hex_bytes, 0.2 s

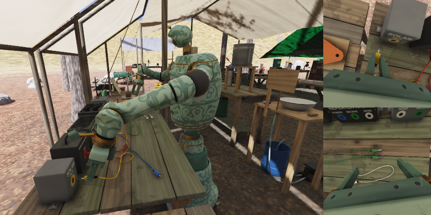R -231 265 1321, -34 92 -18, -42 2 91, 110. L -229 354 429, -39 92 -7, -20 0 98, 13. Base. Camera 447, 0 29 96, 100 1 0

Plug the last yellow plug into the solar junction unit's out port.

8008008008008008000008268F68E8800800800FFF800800800
